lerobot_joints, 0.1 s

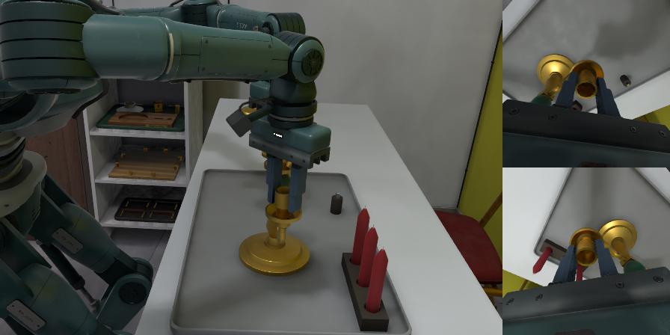R joints 121 55 -123 94 -74 82 171, 480 -329 187, 0 0 -100, -67 74 0, 29. L joints 97 -9 -91 56 -83 93 -169, 496 -99 186, 0 0 -100, 81 59 0, 29. Torso joints 328. Base. Camera 372 -948 519, 8 91 -41, 100 -7 4
{"right_j1.pos": 120.6, "right_j2.pos": 55.3, "right_j3.pos": -122.9, "right_j4.pos": 94.2, "right_j5.pos": -73.6, "right_j6.pos": 82.1, "right_j7.pos": 170.7, "right_grip.pos": 27, "left_j1.pos": 97.1, "left_j2.pos": -8.5, "left_j3.pos": -90.8, "left_j4.pos": 56.2, "left_j5.pos": -83.1, "left_j6.pos": 92.5, "left_j7.pos": -168.9, "left_grip.pos": 27, "t1.pos": 327.8, "forward.pos": 0.0, "left.pos": 0.0, "turn_left.pos": 0.0}

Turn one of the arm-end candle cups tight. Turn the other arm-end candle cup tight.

{"right_j1.pos": 120.5, "right_j2.pos": 55.2, "right_j3.pos": -122.7, "right_j4.pos": 94.0, "right_j5.pos": -73.6, "right_j6.pos": 82.2, "right_j7.pos": 169.6, "right_grip.pos": 19, "left_j1.pos": 97.1, "left_j2.pos": -8.4, "left_j3.pos": -90.8, "left_j4.pos": 56.3, "left_j5.pos": -83.0, "left_j6.pos": 92.6, "left_j7.pos": -167.9, "left_grip.pos": 19, "t1.pos": 327.9, "forward.pos": 0.1, "left.pos": -0.1, "turn_left.pos": 0.0}
